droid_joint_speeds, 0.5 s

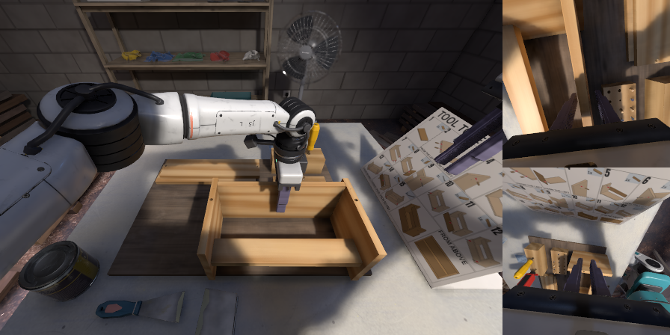R joints 127 71 -112 85 -60 99 107, 436 -395 276, 0 34 -94, -100 0 0, 18. L joints 96 -8 -106 62 -76 79 -23, 486 -81 91, 0 1 -100, 100 0 0, 45. Torso joints 313. Base. Head 0 43. Camera 153 0 528, 73 0 -68, 0 -100 0

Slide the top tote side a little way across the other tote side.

[0.00, 0.00, 0.00, 0.00, 0.00, 0.00, 0.00, 0.86, 0.33, 0.05, 0.21, -0.03, 0.17, 0.37, -0.07, 0.65, 0.000, 0.000, 0.000, 0.000, 0.00, 0.00]
